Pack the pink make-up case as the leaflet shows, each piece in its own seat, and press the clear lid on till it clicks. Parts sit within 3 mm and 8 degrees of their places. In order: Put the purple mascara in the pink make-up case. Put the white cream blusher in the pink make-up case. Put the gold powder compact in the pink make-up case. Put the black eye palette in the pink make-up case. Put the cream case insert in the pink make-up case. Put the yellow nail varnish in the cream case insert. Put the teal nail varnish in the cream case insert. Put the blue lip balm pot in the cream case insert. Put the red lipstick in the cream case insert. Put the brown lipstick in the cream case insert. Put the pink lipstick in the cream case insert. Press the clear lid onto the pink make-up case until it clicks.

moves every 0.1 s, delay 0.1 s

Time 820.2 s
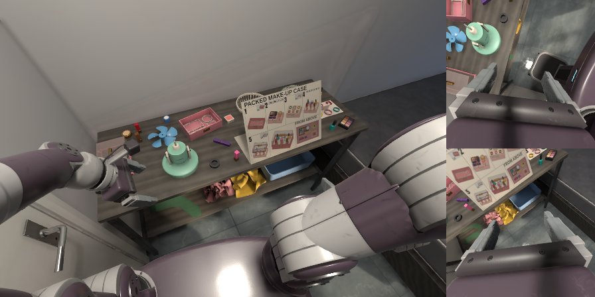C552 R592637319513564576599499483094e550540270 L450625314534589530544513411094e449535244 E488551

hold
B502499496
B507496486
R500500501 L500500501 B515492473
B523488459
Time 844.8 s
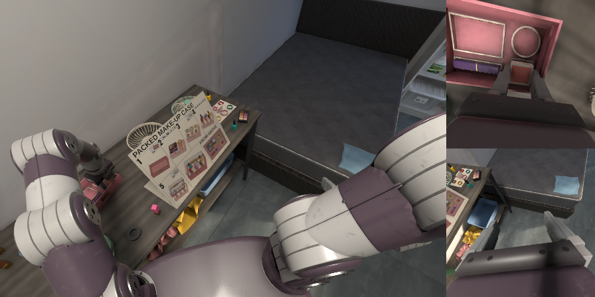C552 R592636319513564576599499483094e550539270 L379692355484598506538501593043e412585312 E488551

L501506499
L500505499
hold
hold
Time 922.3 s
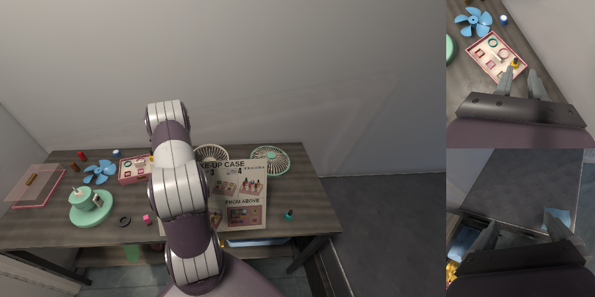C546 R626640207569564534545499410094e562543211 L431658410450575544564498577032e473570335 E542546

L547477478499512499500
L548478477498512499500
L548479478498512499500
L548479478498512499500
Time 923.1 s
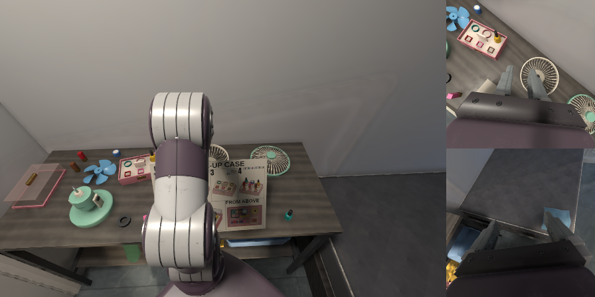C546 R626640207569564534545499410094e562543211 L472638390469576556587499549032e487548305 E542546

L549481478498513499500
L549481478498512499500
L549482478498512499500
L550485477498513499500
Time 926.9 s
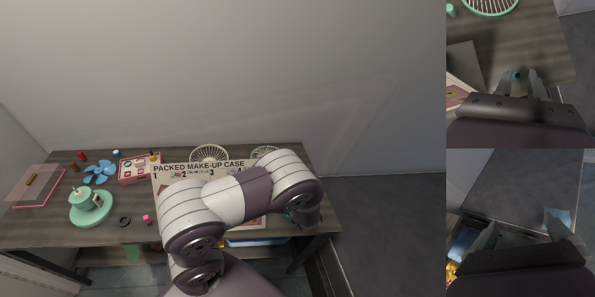C546 R626640207569564534545499411094e562543211 L571679340522581554592500462032e526573297 E542546

L499502501
L498510502499500500500
L497519504
L497523503499500500500
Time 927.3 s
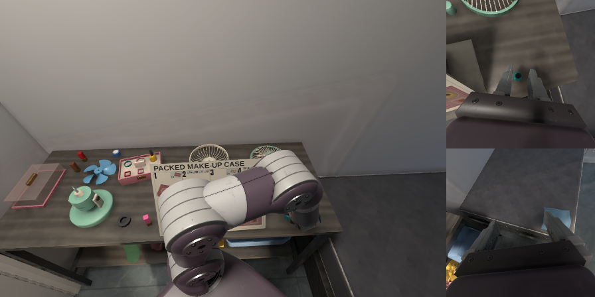C546 R626640207569564534545499411094e562543211 L571684341522582553593500462032e527576299 E542546

L499522501
L500516500
L499511499
hold
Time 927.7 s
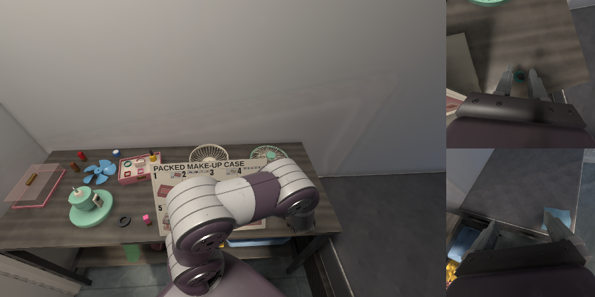C546 R626640207569564534545499411094e562543211 L571691341522582553592500462032e529582300 E542546

L499501500
hold
L499500500500500500467
hold
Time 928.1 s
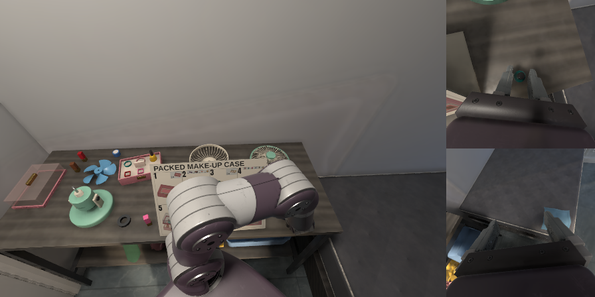C546 R626640207569564534545499411094e562543211 L571691341522582553592500462030e529583300 E542546

hold
hold
L500498500
L500495501
L500490501
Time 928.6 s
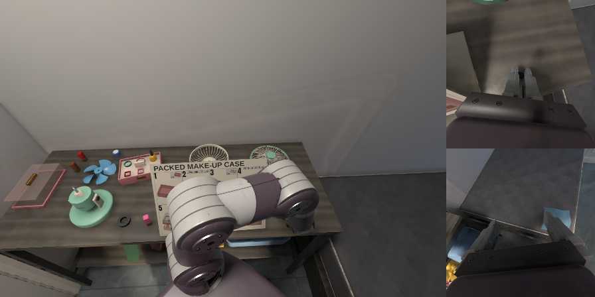C546 R626640207569564534545499411094e562543211 L571691341522582553592500462013e529583300 E542546

L499484500
L499482500
L499488500
hold
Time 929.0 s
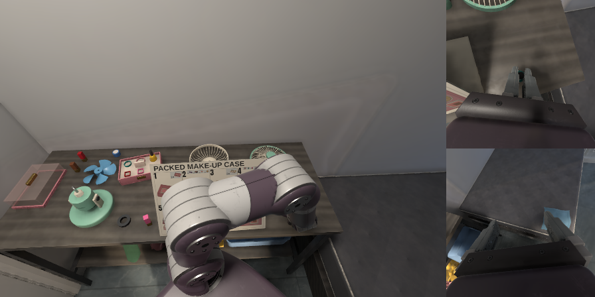C546 R626640207569564534545499411094e562543211 L571685341522582553592500462013e528578299 E542546

hold
hold
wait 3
L500499500
hold
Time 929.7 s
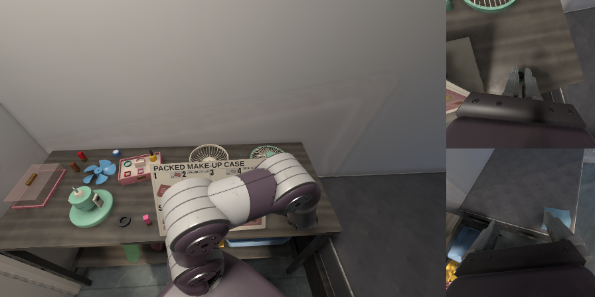C546 R626640207569564534545499411094e562543211 L571685341522582553592500462013e528577299 E542546

hold
hold
L498490496
L496478491500499500500
L494467485
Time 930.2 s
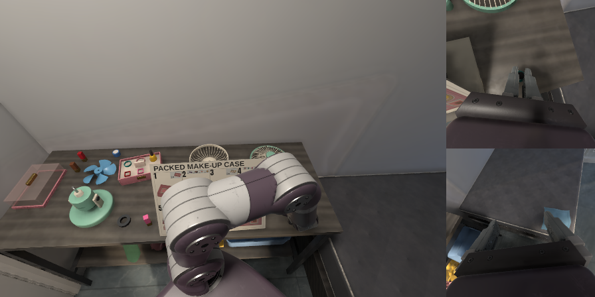C546 R626640207569564534545499411094e562543211 L571684340522582553592500462013e527576298 E542546

L493460482500498500500
L493456480500498501500
L493455480500497501500
L493454480
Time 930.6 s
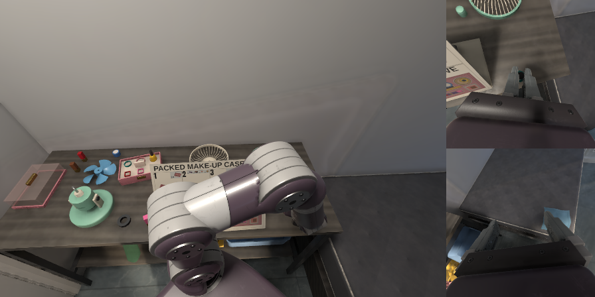C546 R626640207569564534545499411094e562543211 L568668333522582553593499464013e521563293 E542546

L493455480499498501500
Re500501500 L493456480499497501500e478469488
L493457481
L494462483500498501500
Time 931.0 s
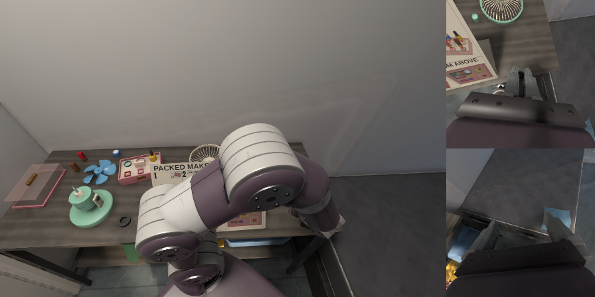C546 R626641207569564534545499411094e562543211 L565650325520582554594499466013e511550287 E542546

L494468485500498501500
L495475489
L497482492
L498491496
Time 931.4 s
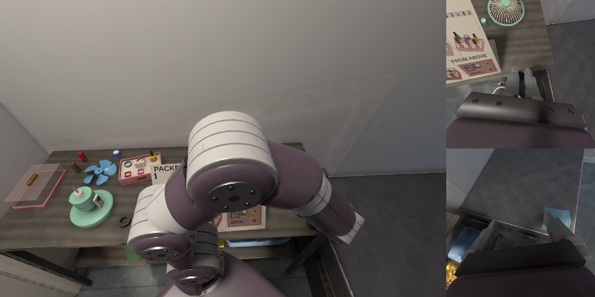C546 R626641207569564534545499411094e562544212 L563637319518582554595500468013e502544284 E542546

L499496499
hold
hold
B499501501
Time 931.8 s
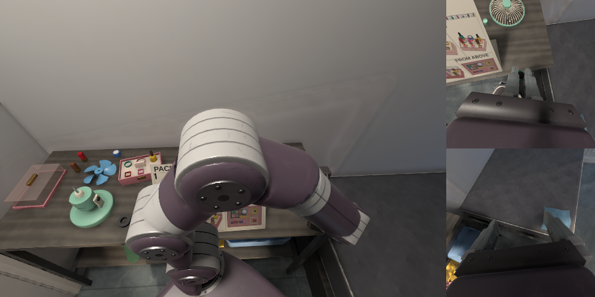C546 R626641207569564534545499411094e562544211 L563634318518582554595500469013e500543284 E542546

B491505509
B478512524
B466518537
B460521543
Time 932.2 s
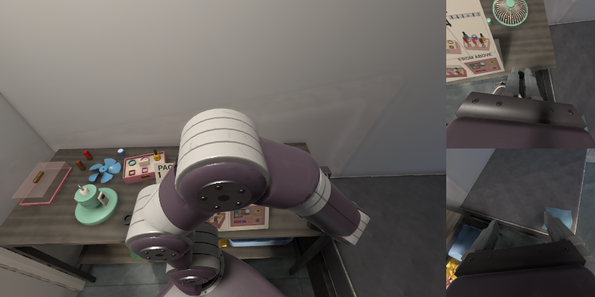C547 R625642207568565534545500411094e559544211 L561635317517582554595501469013e497543283 E542546

L495498499 B462520540
B474514528
B488507512
B496505503
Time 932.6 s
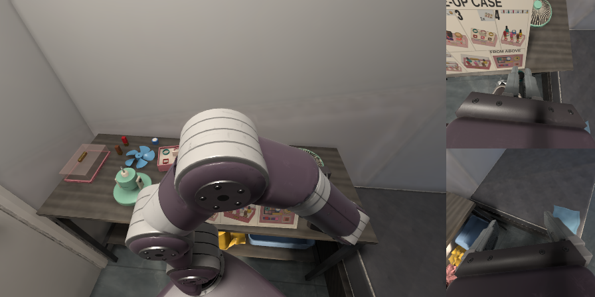C546 R627640207569564534545499410094e565544212 L564634318519582554595499468013e503543284 E542546

B495511501
B490519503
B485527504
B481534506
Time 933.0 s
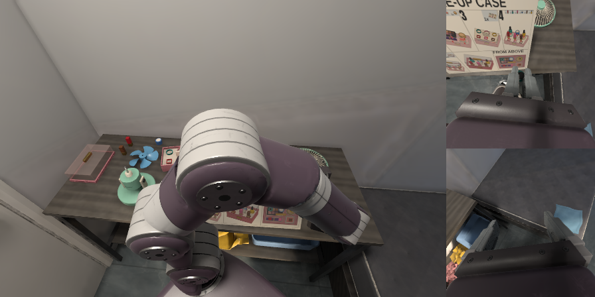C546 R625642207568565534545500411094e558544212 L561635318517582554595501469013e497543284 E542546

B477540507
B474546508
B471551509
B469555509
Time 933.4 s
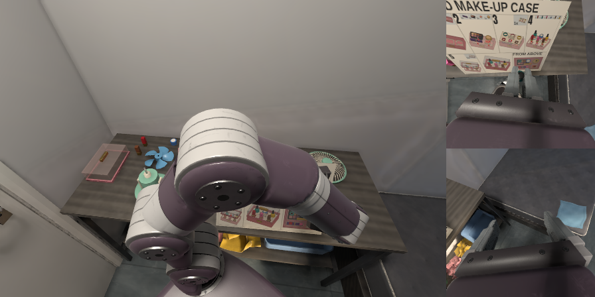C546 R626641207569564534545500411094e561544212 L562634318518582554595500469013e499543284 E542546

B466559510
B465562511
B464564511
B463564511
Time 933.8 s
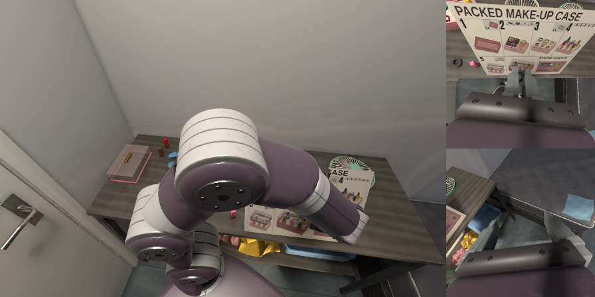C546 R626641207569564534545499411094e561544212 L562634318518582554595500469013e500543284 E542546

B463564511
B464564511
B465562510
B467559510
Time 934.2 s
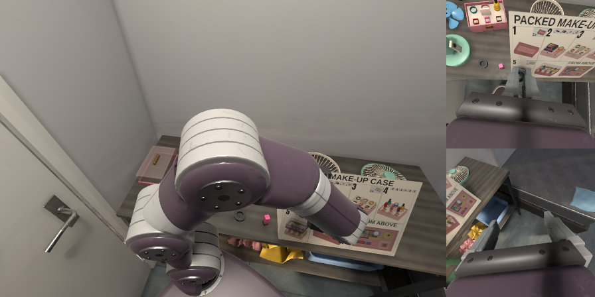C546 R626641207569564534545499411094e562544212 L563634318518582554595500468013e500543284 E542546

B469555509
B471551509
B474545508
B477539507
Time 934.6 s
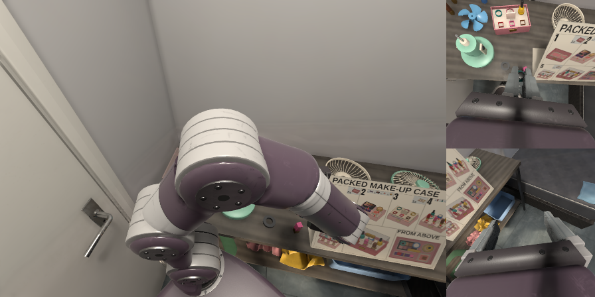C546 R626641207569564534545499410094e562544211 L563634317518582554595500468013e501543284 E542546

B481533505
B485527504
B490519503
B494511502
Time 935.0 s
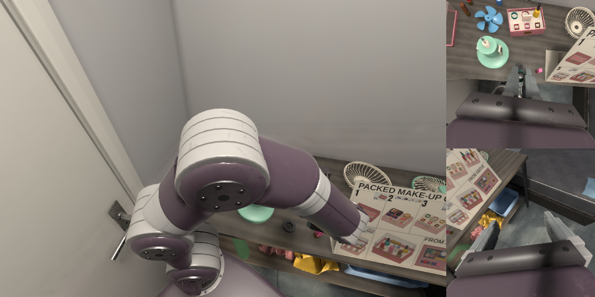C546 R626641207569564534545499410094e563544211 L563634318518582554595500468013e501543284 E542546

hold
hold
hold
hold
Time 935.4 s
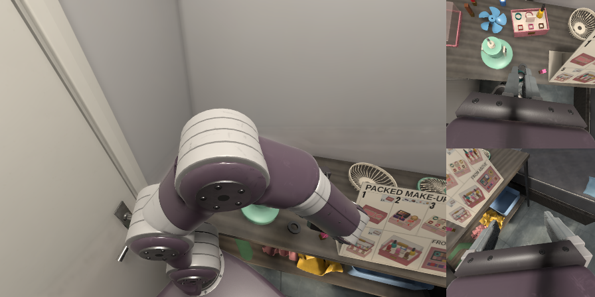C546 R626641207569564534545499410094e562544212 L563634318518582554595500469013e500543284 E542546

hold
L500504512
L503508524e512501507
L506513535e518504512
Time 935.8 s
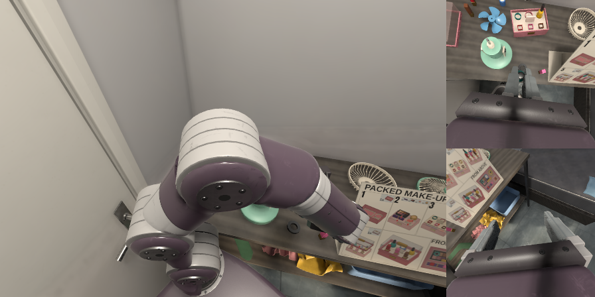C546 R626641207569564534545499411094e562544212 L563635319518582554595500469013e501544284 E542546

L508516543e521507516
L508517548501499499500e522511520
L508517549e521512522
L508517548e521514525
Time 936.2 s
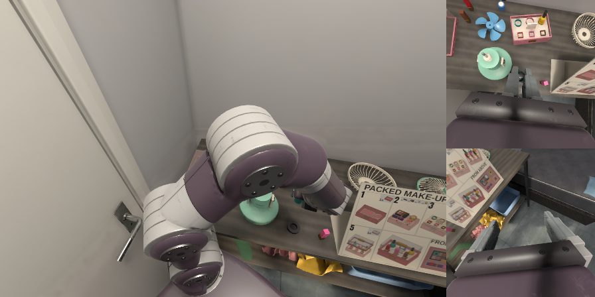C546 R626641207569564534545499411094e562544211 L566642335517582554595500469013e509546290 E542546

L508517548e521515527
L508516548501500499500
L508517548
L507517548
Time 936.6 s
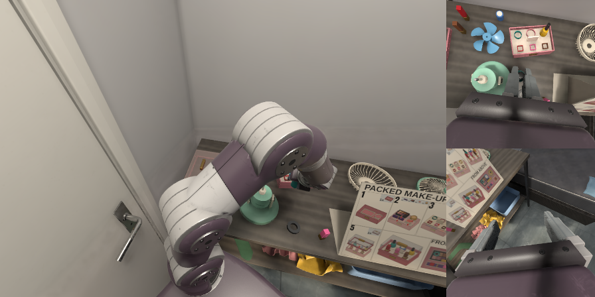C546 R626641207569564534545499411094e562544211 L571650358517582554595500470013e521554304 E542546

L507517548501499499500
L508517548
L508516548
L508516546501500499500
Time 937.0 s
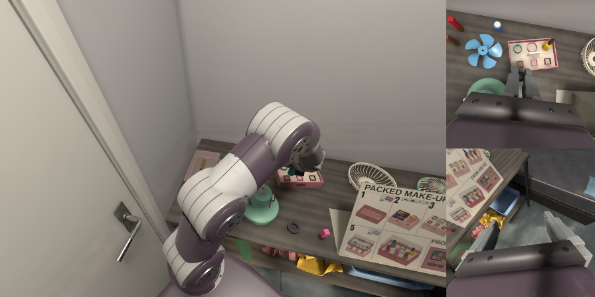C546 R626641207569564534545499411094e562544211 L574657375517582555596500471013e526561314 E542546

L507514543
L506512536
L505509529
L503506520501500499500
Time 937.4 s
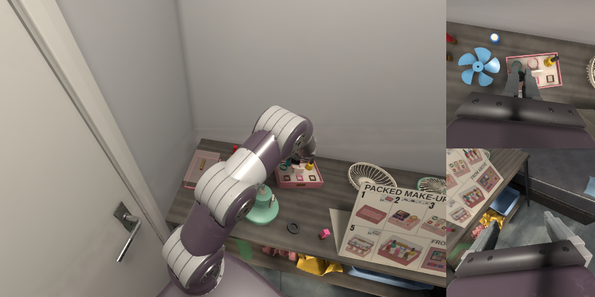C546 R626641207569564534545499411094e562544211 L578663392517582555596499471013e530571325 E542546

L502503513
L501500508
L500500504
hold
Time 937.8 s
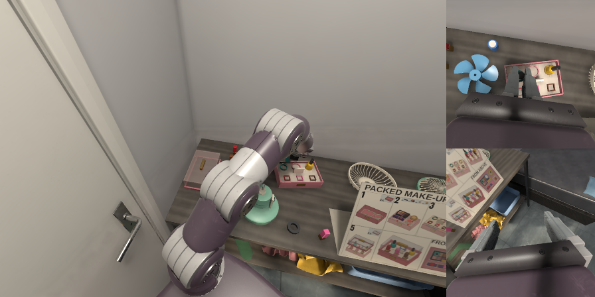C546 R626641207569564534545499411094e562544211 L579665399518581556596499471013e532575329 E542546

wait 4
L499498499
hold
hold
hold
L497501504499499500500
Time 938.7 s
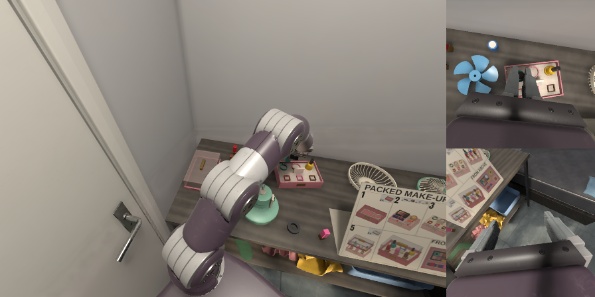C546 R626641207569564534545499411094e562544211 L580665399518581556596499471013e532575329 E542546

L496504507498499501500
L497511506
L499516503
L499522500
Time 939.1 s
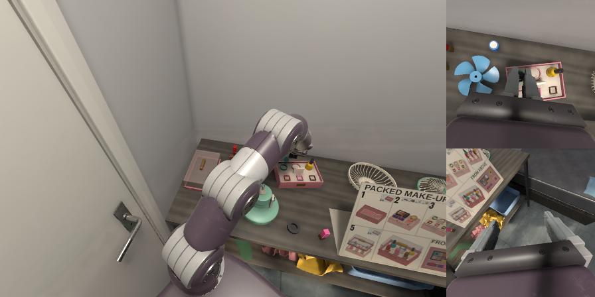C546 R626641207569564534545499411094e562544211 L579667401517582554596499472013e532577331 E542546

L499523499
L499519499
L500512499
L499506499
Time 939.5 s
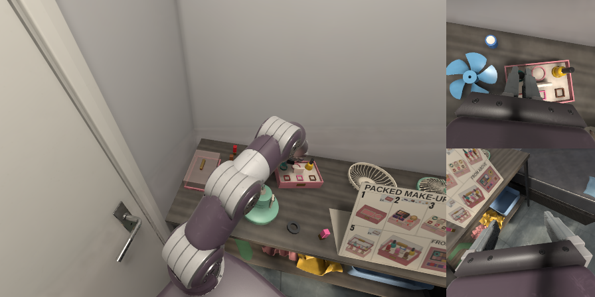C546 R626641207569564534545499411094e562544211 L579677401517582554596499472013e534583333 E542546

hold
hold
hold
L499500500501499500500
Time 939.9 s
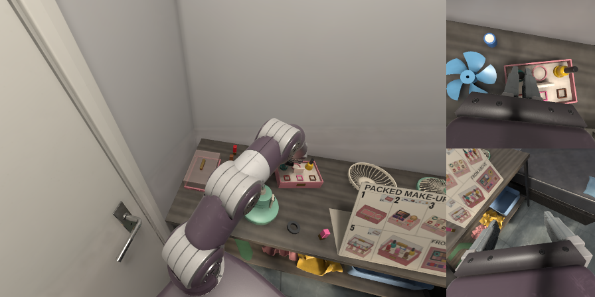C546 R626641207569564534545499411094e562544211 L579678401517582554596499472013e534585333 E542546

L499502500
L500505500
L499506500500500499500
L499506500
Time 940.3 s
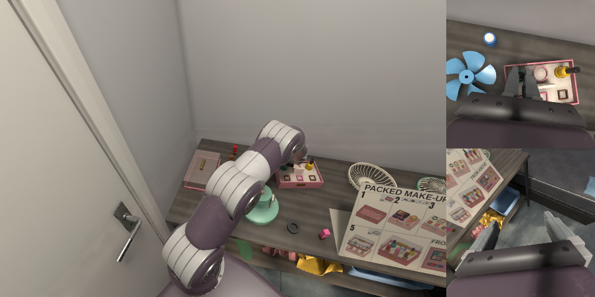C546 R626641207569564534545499411094e562544211 L579680401516582555596500473013e535586334 E542546

L499505499
L499503499
hold
hold
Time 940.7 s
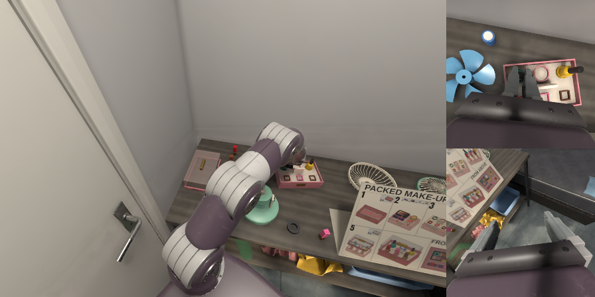C546 R626641207569564534545499411094e562544211 L579682402517582555596499472013e535588334 E542546

L499499499500500500513
hold
hold
hold
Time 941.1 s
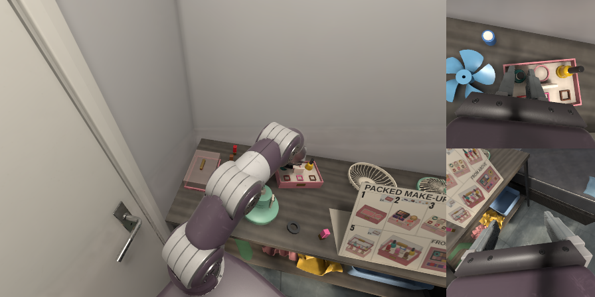C546 R626641207569564534545499411094e562544211 L579682401517582555596499472026e535588334 E542546

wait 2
L499487500
L498475502500499500500
L490468512501498500500
L481472523502496500527
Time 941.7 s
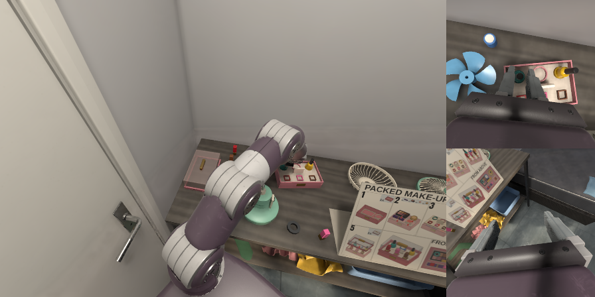C546 R626641207569564534545499411094e561544211 L579677402517582555596499473026e534584333 E542546

L474487532502495500500
L472505534502495500500
L473522532503495500500
L477530529503496499500
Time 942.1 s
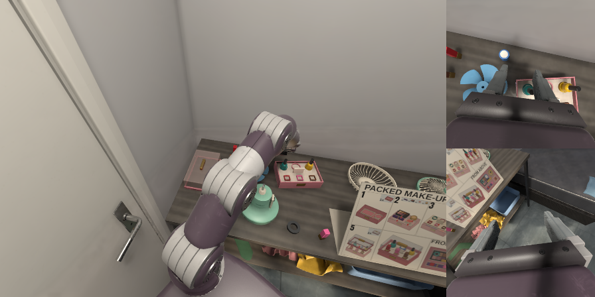C546 R626641207569564534545499411094e562544211 L570672414513580558598499479053e529583338 E542546

L481532523503496499500
L484527519
L488520514502498500500
L491514510
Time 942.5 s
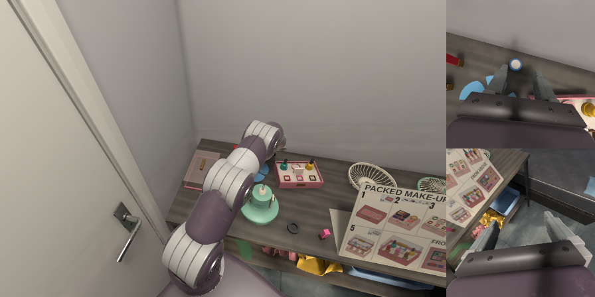C547 R626641207569564534545499411094e562544211 L562684424511578561599499484053e527595345 E542546

L495508505501499500500
L497504503
hold
hold
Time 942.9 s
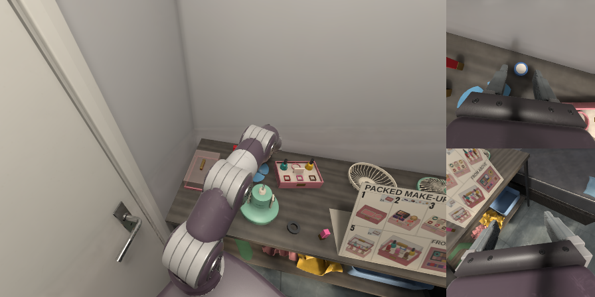C546 R626641207569564534545499411094e562544211 L560689428509578562599500485053e526600347 E542546

hold
L501504507
L503510513
L503516514
